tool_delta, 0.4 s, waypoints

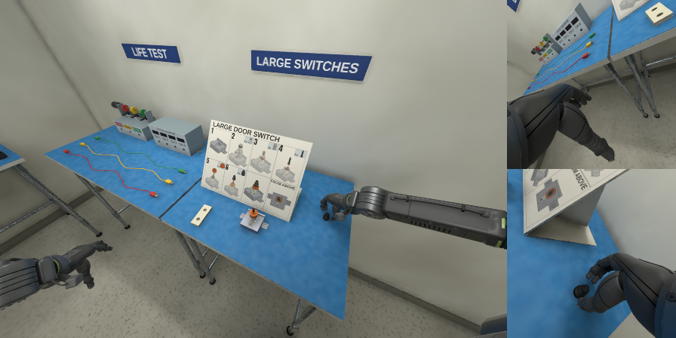R 274 535 369, 0 100 0, -26 0 97, 34, tips 12 16 105, 20 62 105, 5 62 105, -9 34 55, -18 33 50. L -454 533 191, 0 100 0, 17 0 -99, 81, tips 13 10 103, 18 -89 104, 3 -90 105, -11 -90 102, -24 -88 86. Base. Head -10 40. Camera 569, 0 65 76, 100 1 0

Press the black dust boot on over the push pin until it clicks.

R500500514499500501485t500508500i500493501m500492500r500500499l500499499 L500500500500500500500 B500500500 E500500
